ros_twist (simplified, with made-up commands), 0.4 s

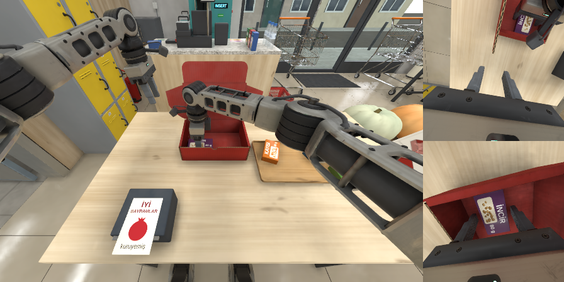R 517 47 32, 0 0 -100, 100 0 0, 72. L 602 210 185, 0 -13 -99, -100 1 0, 40. Base. Head 0 45. Camera 121 0 438, 71 0 -71, 0 -100 0

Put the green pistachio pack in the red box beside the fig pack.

right_twist: {linear: {x: -0.022, y: -0.081, z: 0.223}, angular: {x: 0.00, y: 0.00, z: 0.00}}
right_gripper: {position: 0.074}
left_twist: {linear: {x: 0.000, y: 0.000, z: 0.000}, angular: {x: 0.00, y: 0.00, z: 0.00}}
left_gripper: {position: 0.040}
cmd_vel: {linear: {x: 0.000, y: 0.000}, angular: {z: 0.000}}
head: {pan: 0.00, tilt: 0.00}
